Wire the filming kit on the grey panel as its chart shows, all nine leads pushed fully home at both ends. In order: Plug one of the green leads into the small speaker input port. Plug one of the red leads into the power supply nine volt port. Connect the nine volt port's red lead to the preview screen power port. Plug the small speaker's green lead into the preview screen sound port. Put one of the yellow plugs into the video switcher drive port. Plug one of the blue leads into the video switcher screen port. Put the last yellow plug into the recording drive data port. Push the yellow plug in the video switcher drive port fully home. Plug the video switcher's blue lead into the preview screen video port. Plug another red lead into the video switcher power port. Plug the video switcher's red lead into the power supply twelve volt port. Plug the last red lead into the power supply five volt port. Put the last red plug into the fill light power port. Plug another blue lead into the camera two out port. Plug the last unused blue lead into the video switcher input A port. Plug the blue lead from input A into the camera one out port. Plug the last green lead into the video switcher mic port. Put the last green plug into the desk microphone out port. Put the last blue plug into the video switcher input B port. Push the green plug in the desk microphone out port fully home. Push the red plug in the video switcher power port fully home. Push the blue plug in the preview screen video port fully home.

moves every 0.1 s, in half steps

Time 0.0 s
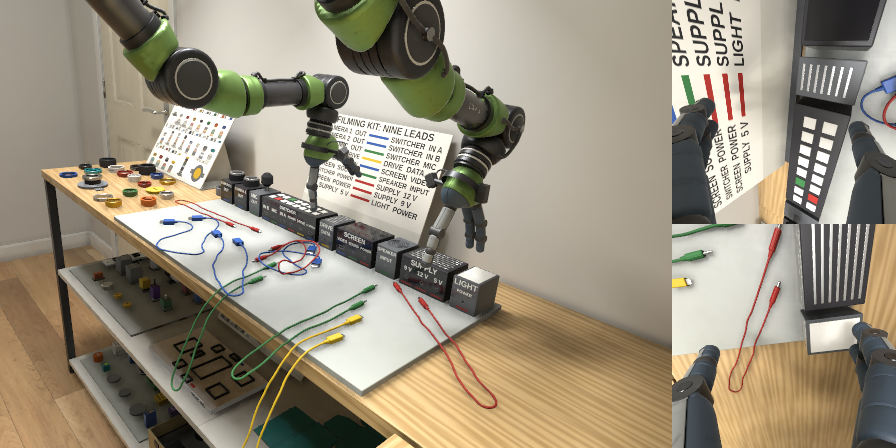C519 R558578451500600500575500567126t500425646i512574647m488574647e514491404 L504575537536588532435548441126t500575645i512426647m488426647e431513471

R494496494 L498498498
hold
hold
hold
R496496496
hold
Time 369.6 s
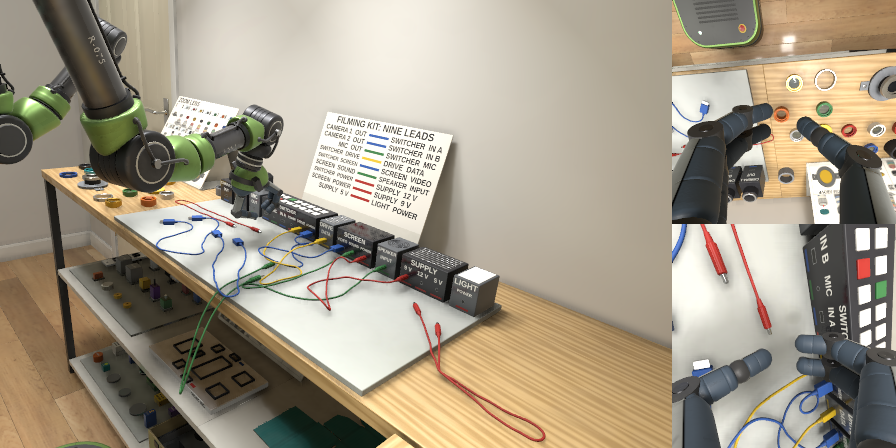C519 R460595535522589539574459552020t500481630i512518630m488518630e418545447 L350555574500600500444500583024t500521646i512481647m488480647e326551499

R492500502492522510500
hold
hold
hold
hold
hold
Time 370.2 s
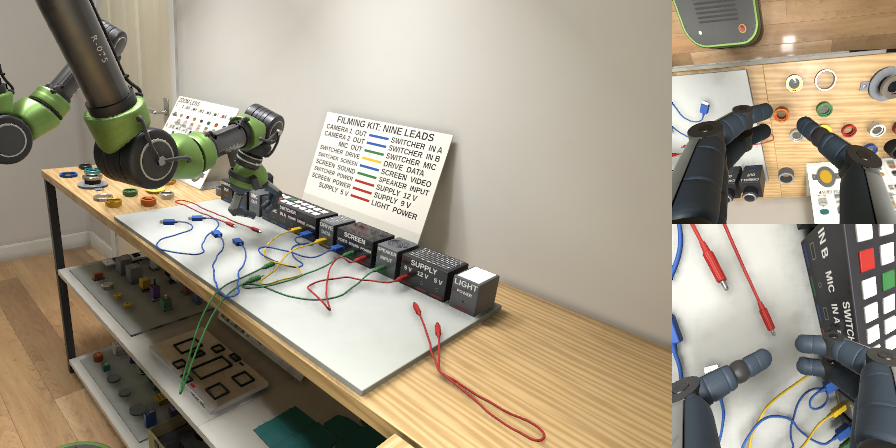C519 R459596535522591535580463548020t500481630i512518630m488518630e419544449 L350555574500600500444500583024t500521646i512481647m488480647e326551499

R498504504494502504500t500498500i500502500m500502500
R494510510490504510500
R489518518481506513500t500499500
R485526521475508519500
R483530527469508521500
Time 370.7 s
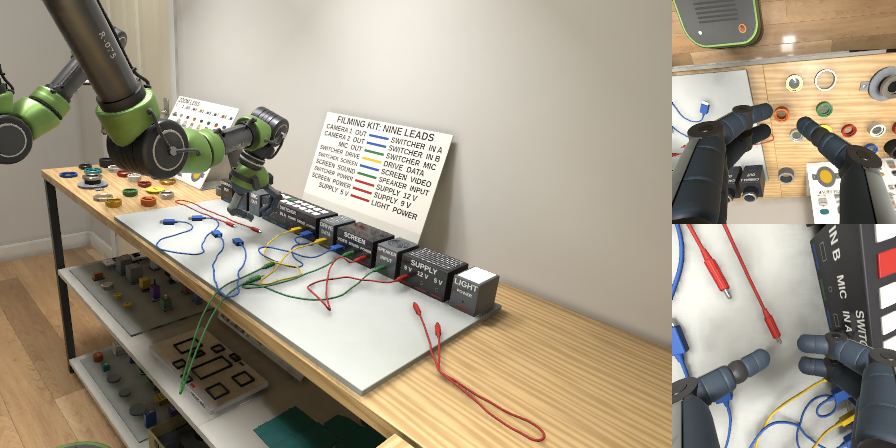C519 R457599538516596525584474548024t500479630i512520631m488520630e422541455 L350555574500600501444500583024t500521646i512481647m488480647e326551499

R481534527467508525500
R483534523469506523500
R487536518471504519500
R494534510477500515500
R496530504482498511500
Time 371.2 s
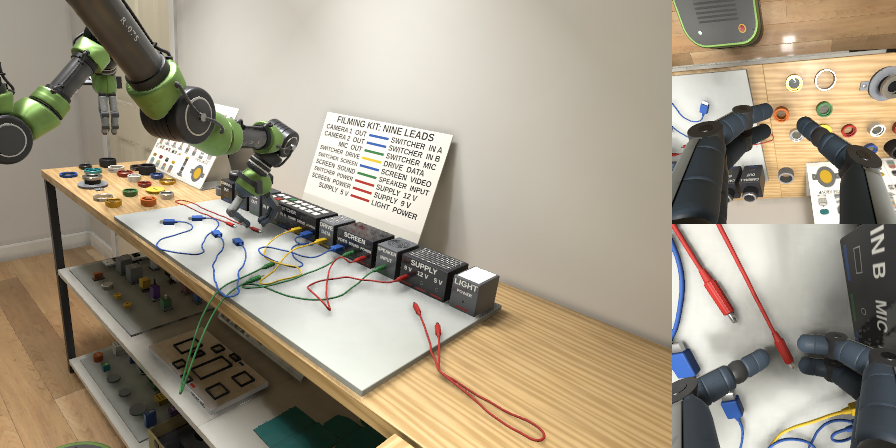C519 R455606542503600505587495549024t500479630i512520631m488520630e429529472 L350555574500600501444500583024t500521646i512481647m488480647e326551499

R498524500488496508500
R498518498492496506500
hold
R500504496498498502500
R500504496
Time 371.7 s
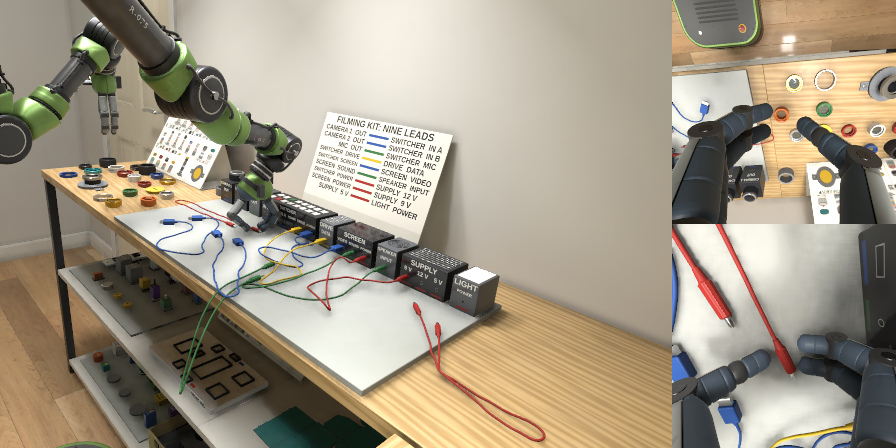C519 R454609542500600500586500551023t500480629i512520631m488520630e433520480 L350554574500600501444500583024t500521646i512481647m488480647e326551499

hold
Rt500499501
hold
R500502496
R500498496
R500494494
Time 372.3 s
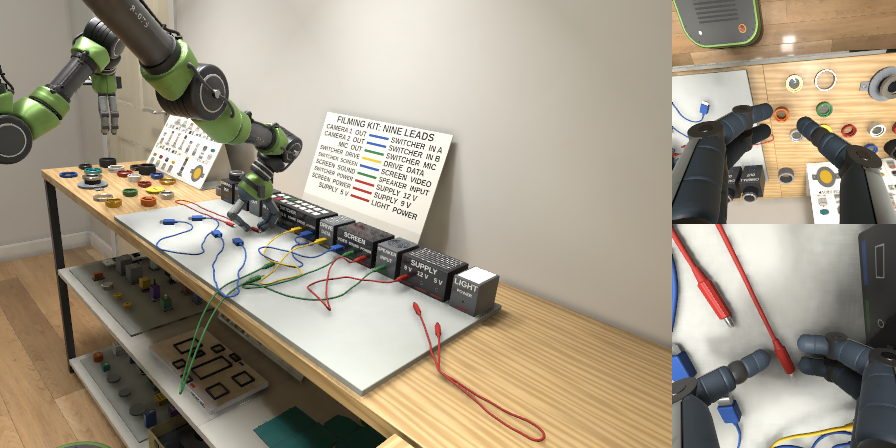C519 R454609542499600500586501551024t500479629i512520631m488520630e434519480 L350555574500600500444500583024t500521646i512481647m488480647e326551499

hold
R500498494t500499501
R500502496
R498504496t500501500
Rt500501500
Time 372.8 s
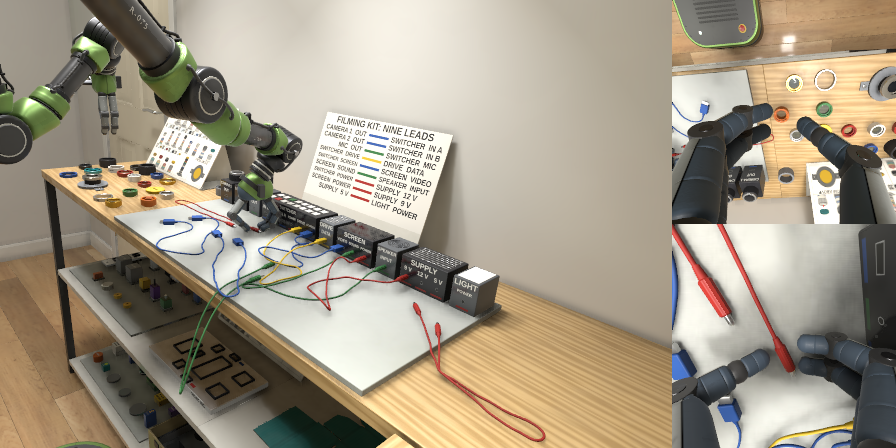C519 R454609542499600500586500551024t500479629i512520631m488520630e433520479 L350554574500600501444500583024t500521646i512481647m488480647e326551499

R500504496
Rt500499500
Rt500499501
hold
hold
Rt500503501i500496500m500496500
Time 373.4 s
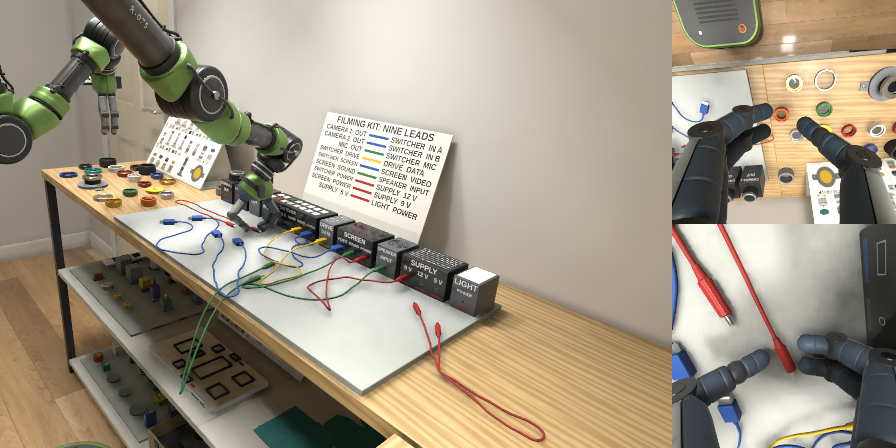C519 R454609542499600500586501551024t500479629i512520631m488520630e434520480 L350555574500600500444500583024t500521646i512481647m488480647e326551499

Rt500504500i500495500m500495500
Rt500505500i500495500m500495500
Rt500505500i500495500m500495500
Rt500505500i500495500m500495500
Rt500504500i500495500m500495500
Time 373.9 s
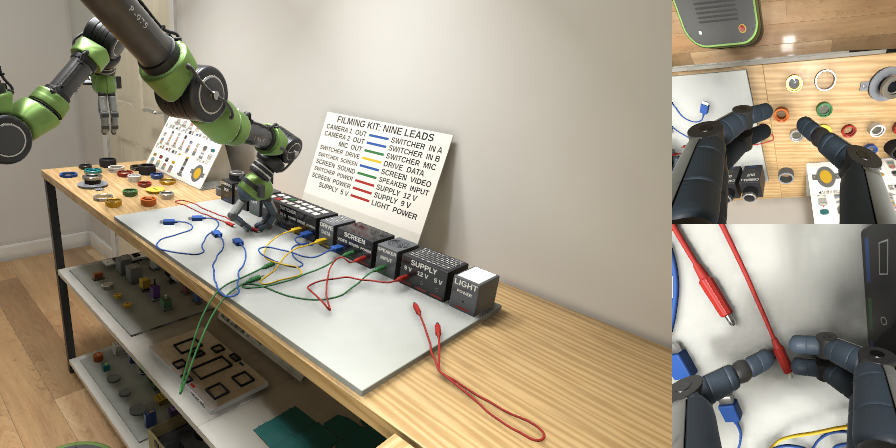C519 R454609542499600500586501551012t500483629i512512631m488512631e434520480 L350555574500600500444500583024t500521646i512481647m488480647e326551499

Rt500504500i500495500m500501500
Rt500504500i500495500
Rt500499501i500495500
Rt500499500i500500499m500499500
Rt500503499i500499499m500496499
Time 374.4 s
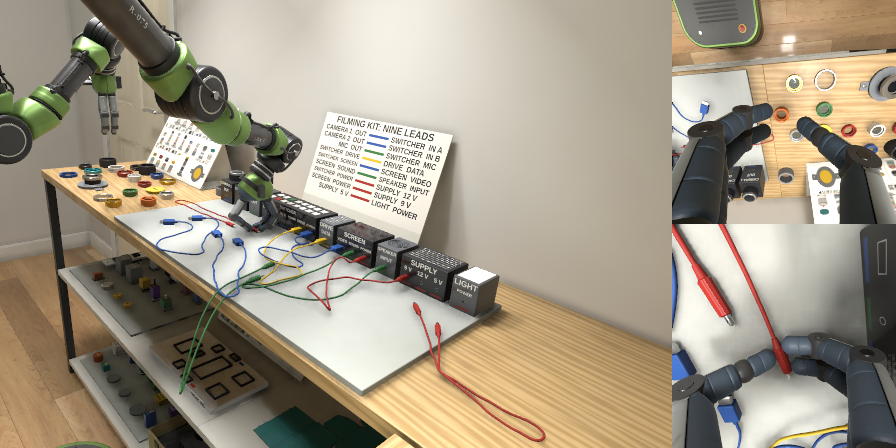C519 R454609542499600500586501551008t500485629i512507630m488513631e434520480 L350555574500600500444500583024t500521646i512481647m488480647e326551499

R500498498504502498500t500503499
R500490496506504496500i500499499
R500482496512506494500
R498472494514508491500t500502499i500498499
R496462494520510489500t500503499m500498499
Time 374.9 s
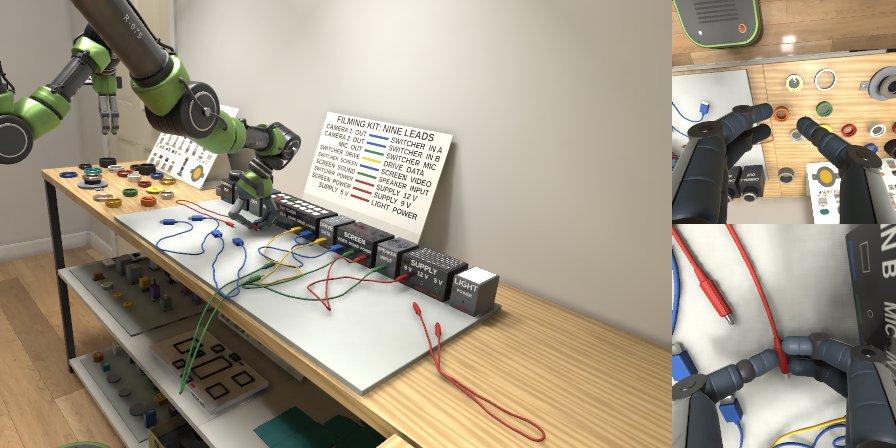C519 R455607542503600506588495548005t500487628i512507630m488511630e431527474 L350555574500600500444500583024t500521646i512481647m488480647e326551499

R496454494524512487500i500497499
R496452494524512487500t500503499m500497499
R498456494524512487500t500504498i500496498
R498468494i500495498m500496499
Rt500505497i500495497m500496498
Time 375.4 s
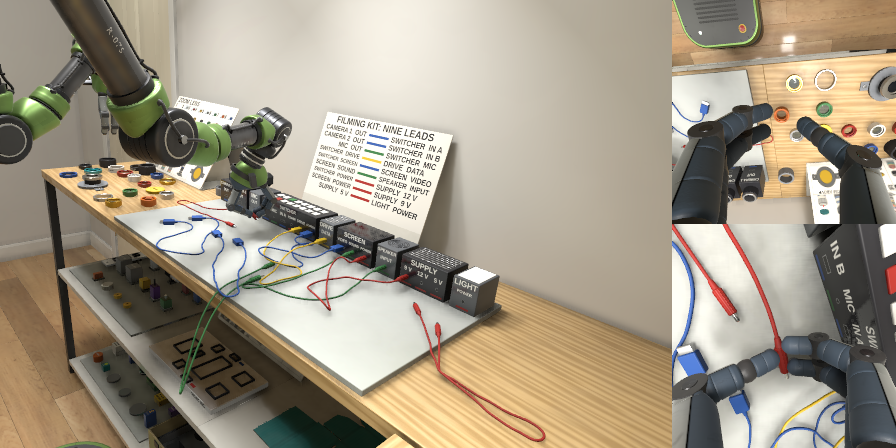C519 R454599541512597520590481540003t500488628i512507630m488509630e424537461 L350554574500600500444500583024t500521646i512481647m488480647e326551499

Ri500494497
Rt500506497i500494496m500496498
Ri500493496
Rt500507497m500495498
Ri500492495m500495497
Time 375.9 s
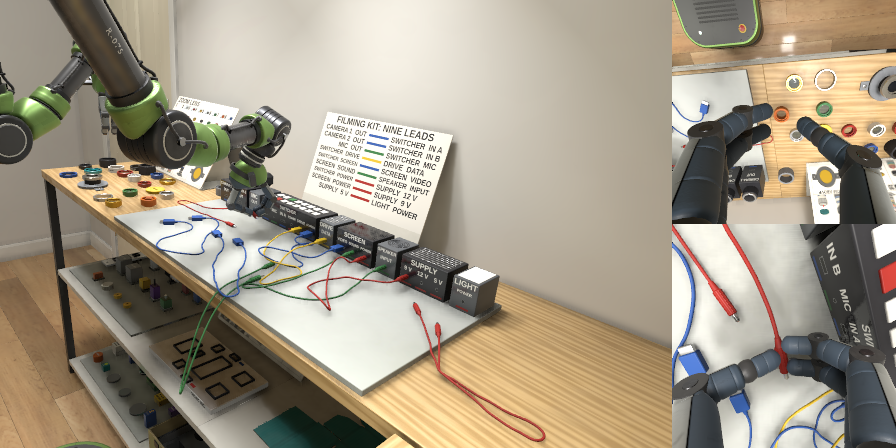C519 R454598542512597520590481539002t500489628i512507630m488509630e424538460 L350555574500600500444500583024t500521646i512481647m488480647e326551499

hold
Rt500508496i500491494m500493496
hold
hold
R494484494506502498500t500509495i500489493m500492496
